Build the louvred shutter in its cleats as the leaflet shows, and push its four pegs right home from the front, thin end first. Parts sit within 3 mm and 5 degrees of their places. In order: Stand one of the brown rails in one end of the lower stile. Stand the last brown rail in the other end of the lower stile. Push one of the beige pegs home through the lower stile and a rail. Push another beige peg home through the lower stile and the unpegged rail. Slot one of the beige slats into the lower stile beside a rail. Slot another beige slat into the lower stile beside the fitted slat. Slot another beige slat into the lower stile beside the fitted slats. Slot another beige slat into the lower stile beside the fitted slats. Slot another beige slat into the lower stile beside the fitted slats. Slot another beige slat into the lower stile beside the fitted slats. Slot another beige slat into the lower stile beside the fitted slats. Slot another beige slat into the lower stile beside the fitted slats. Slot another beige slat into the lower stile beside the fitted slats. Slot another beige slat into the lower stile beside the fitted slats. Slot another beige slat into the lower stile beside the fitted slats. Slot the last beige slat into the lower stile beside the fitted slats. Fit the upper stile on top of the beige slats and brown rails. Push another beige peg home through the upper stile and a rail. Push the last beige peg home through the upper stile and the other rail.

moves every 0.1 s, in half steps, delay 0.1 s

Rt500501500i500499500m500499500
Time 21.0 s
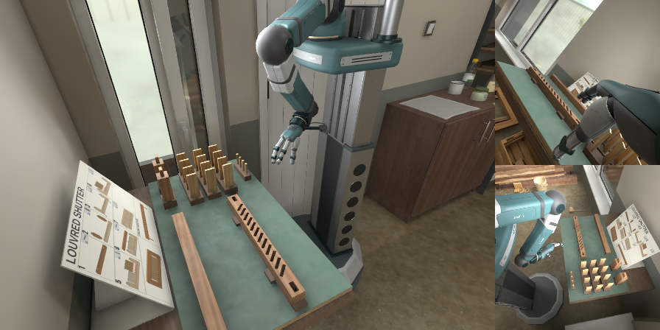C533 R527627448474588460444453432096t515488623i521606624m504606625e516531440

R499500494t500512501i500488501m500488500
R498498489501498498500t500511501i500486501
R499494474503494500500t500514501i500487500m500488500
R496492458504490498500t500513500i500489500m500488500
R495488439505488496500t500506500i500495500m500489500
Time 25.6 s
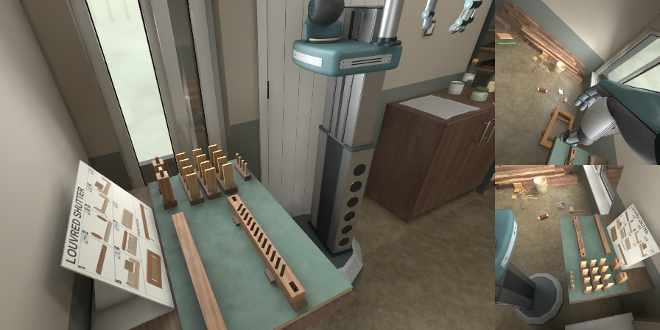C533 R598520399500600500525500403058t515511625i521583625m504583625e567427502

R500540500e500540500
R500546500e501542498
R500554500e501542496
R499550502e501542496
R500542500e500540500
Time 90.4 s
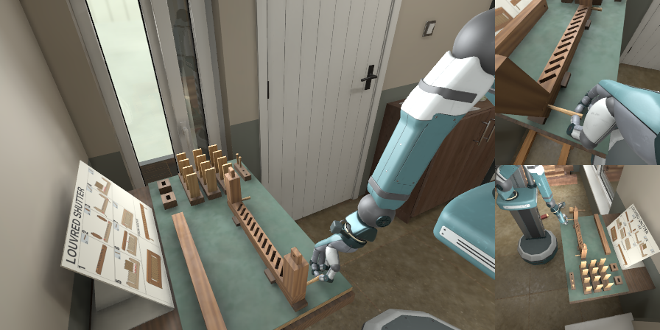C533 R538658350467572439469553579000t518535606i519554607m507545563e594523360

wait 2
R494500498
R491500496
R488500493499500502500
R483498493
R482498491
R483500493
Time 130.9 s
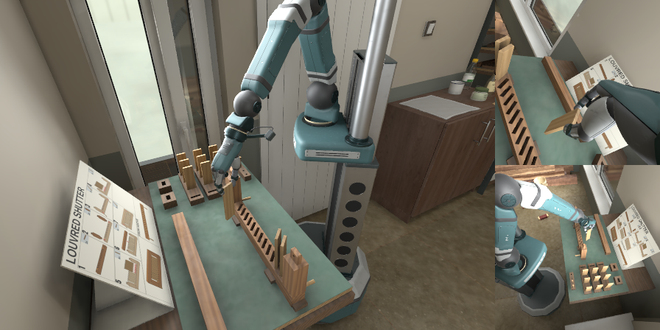C533 R481616396496600504438500421019t515524624i516570625m506545562e542505469

R578498418498478499500
R581500420498478499500
R579500426500478500500
R574500430499478502500
R566500437497482500500
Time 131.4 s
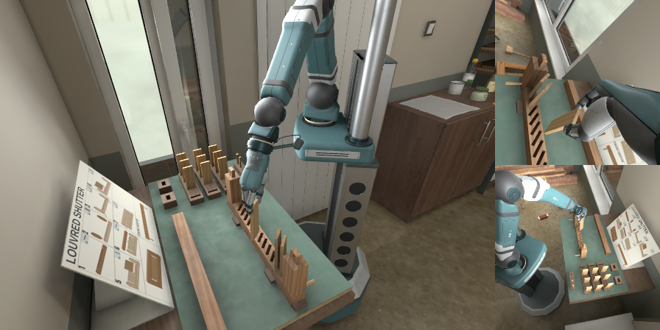C533 R500615375495600503456501410019t515524624i516570625m506545562e546507461

R555504449498486499500
R536516467
R520528483500496500500
R512524491
R507518498
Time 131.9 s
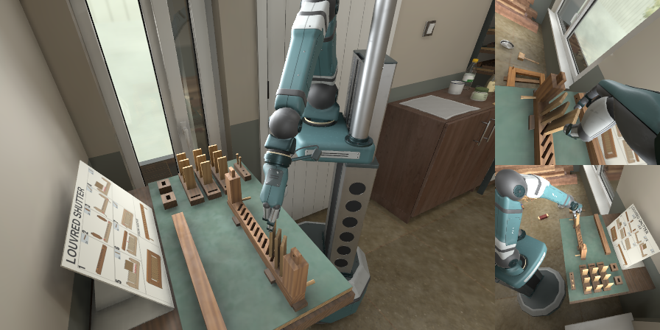C533 R509620365495600503465501406019t515524624i516570625m506545562e548510454

hold
R500502500500500500500
hold
hold
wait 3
R499504502
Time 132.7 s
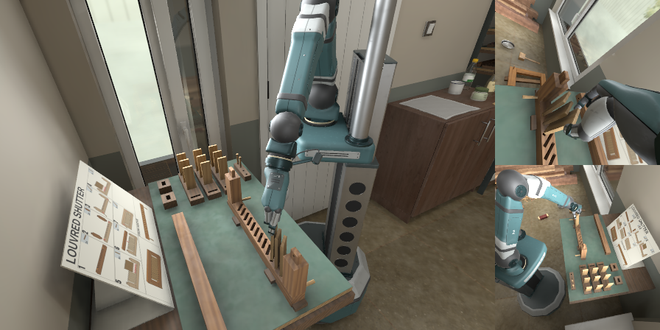C533 R510621365495600503465501406019t515524624i516570625m506545562e547511453

R500510503
R500514503
R499514502
R497512500
R497510500
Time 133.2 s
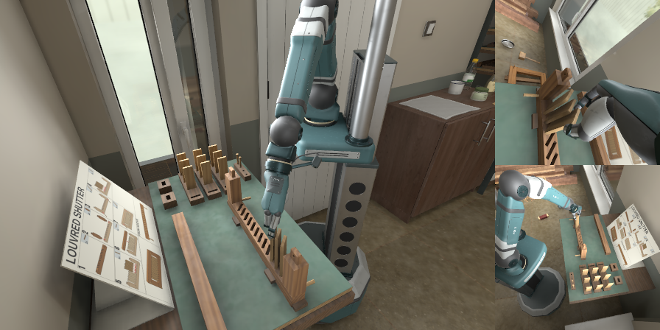C533 R510624366495600503465501406019t515524624i516570625m506545562e547511451

R499510502
R499508502
hold
hold
Rt501507499i500494499
Rt500502500i500498500
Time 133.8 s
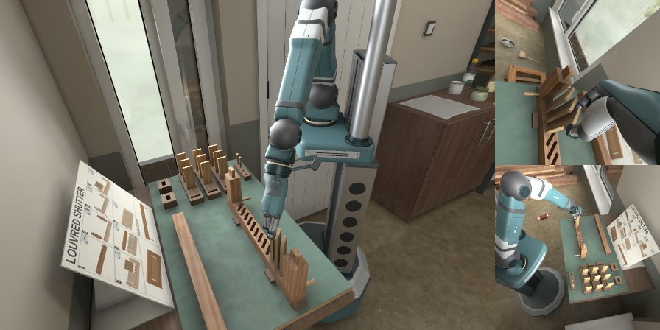C533 R509626366494600503465501406019t515523624i516570625m506545562e546512450

Rt500499500i500501500
Rt500497500i500503500
Rt500495500i500505500
hold
R500500500t500497500i500502500m500499504
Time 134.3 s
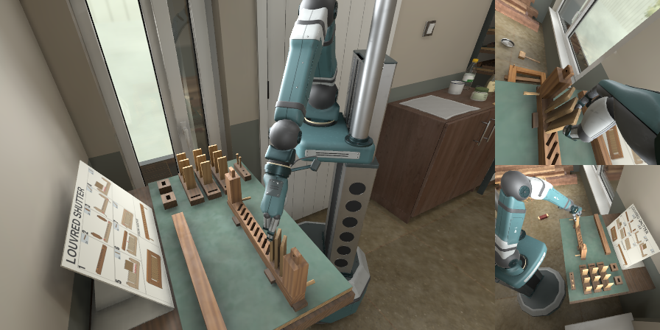C533 R509626366495600503465501406024t515520624i515573625m506545562e546512450

Rt500498500i500501500m500498507
R500498500i500501500m500499509
R500492500
R499482502m500501505
R499464502i500501500
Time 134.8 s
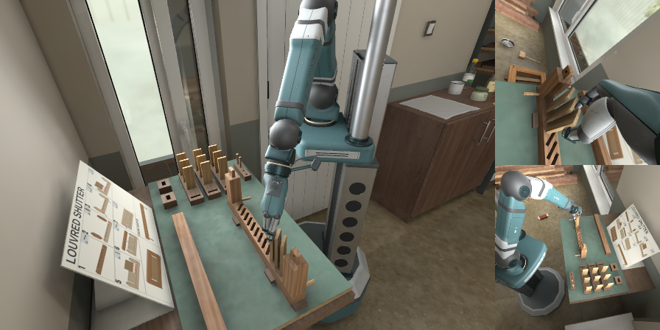C533 R509625366495600503465501406027t515517624i515576625m506543571e546512451

R496450505m500500502
R486450519500504500500
R472460534500508500500
R454478553500512500500
R442492569502516501500
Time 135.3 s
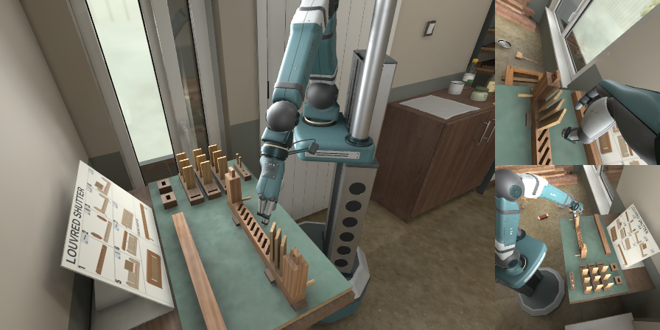C533 R506614369494600503462500407028t515517624i515577625m506544574e548507458

R433498577502518501500
R427500583502520501500
R426500584502522501500
R424500586500522503500
R425500589500522503500
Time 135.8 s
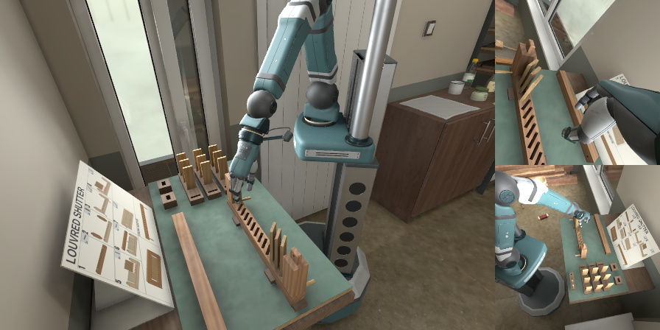C533 R489613390494600504446500416028t515517624i515577625m506543574e546504468

R425500589502524501500
R425500589502524501500
R423500588502522501500
R423500588502522501500
R424500590502524501500
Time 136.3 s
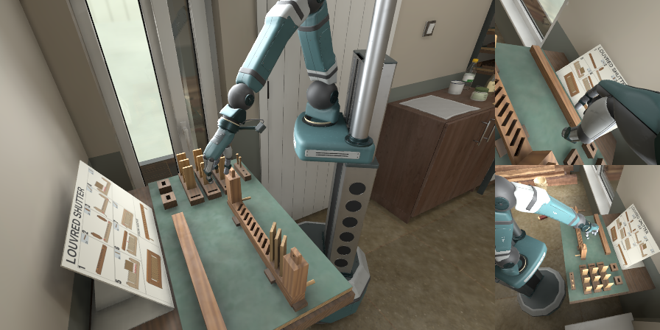C533 R470614412494600506430500429028t515517624i515577625m506543574e543503475

R424500590502524501500
R424500590502522501500
R425500589502522501500
R426502587502520501500
R431510583502518501500
